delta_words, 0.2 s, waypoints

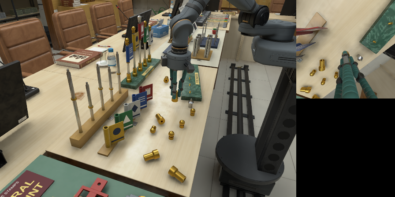R 125 464 810, 0 100 1, 38 -1 92, 20. Base. Camera 535, 0 52 86, 100 0 0

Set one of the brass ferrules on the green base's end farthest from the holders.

R right 13 up 25 away 40 ccw 7 tipright 1 close 10 B500500500
